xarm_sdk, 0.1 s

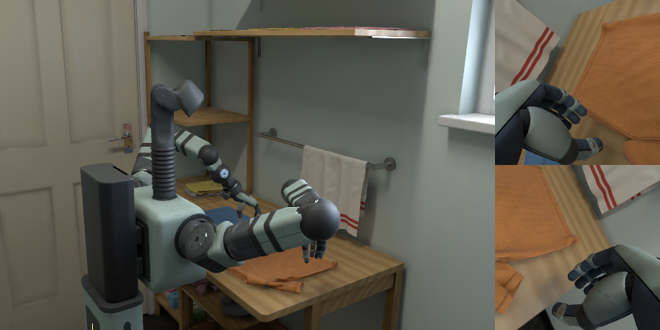R 417 -198 117, 0 -2 -100, 93 36 -1, 30, tips 13 18 104, 18 61 105, 4 61 105, -11 61 102. L 420 119 120, 0 0 -100, -92 39 0, 30, tips 12 -18 105, 17 -60 105, 3 -61 105, -10 -61 102. Base. Camera -487 -1143 726, 56 79 -25, 82 -58 1
right.set_servo_cartesian([417.1, -197.6, 116.6, -179.6, 0.8, 111.2])
right.set_gripper_position(317)
right.move_thumb(12.6, 18.2, 104.4)
right.move_index(17.8, 60.7, 105.4)
right.move_middle(3.6, 60.9, 105.1)
right.move_ring(-10.5, 60.8, 101.8)
left.set_servo_cartesian([420.5, 119.3, 120.4, 179.8, 0.2, -112.7])
left.set_gripper_position(312)
left.move_thumb(12.4, -18.3, 104.7)
left.move_index(17.4, -60.4, 105.1)
left.move_middle(3.2, -60.6, 105.4)
left.move_ring(-10.4, -61.3, 102.3)
base.move(0.0, 0.0, 0.0)

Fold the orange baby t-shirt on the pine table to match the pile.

right.set_servo_cartesian([415.6, -185.0, 116.9, -179.5, 0.7, 113.2])
right.set_gripper_position(320)
right.move_thumb(12.7, 18.4, 104.4)
right.move_index(17.8, 61.1, 105.5)
right.move_middle(3.7, 60.2, 105.2)
left.set_servo_cartesian([429.6, 118.4, 119.9, 179.8, 0.2, -115.2])
left.set_gripper_position(310)
left.move_thumb(12.5, -18.6, 104.6)
left.move_index(17.4, -59.9, 105.4)
left.move_middle(3.2, -60.6, 105.3)
left.move_ring(-10.3, -61.3, 102.3)
base.move(-0.2, 0.2, 0.0)
